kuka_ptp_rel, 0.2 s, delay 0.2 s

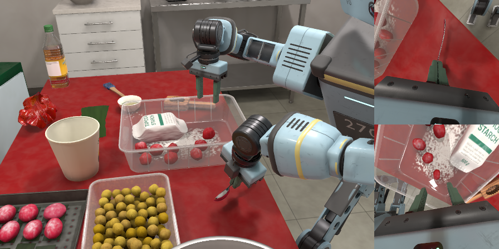R joints -31 72 88 133 101 -113 15, 276 -475 161, 0 0 -100, 22 -98 0, 50. L joints 126 -11 -100 75 -72 61 -103, 422 -212 50, -16 -35 -92, 4 93 -36, 1. Torso joints 326. Camera 989 284 656, -55 -67 -50, -76 65 -2

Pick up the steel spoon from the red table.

L: PTP_REL {A1 0.04, A2 0.00, A3 0.01, A4 0.05, A5 0.00, A6 0.00, A7 0.05}
L: GRIP(0.0)
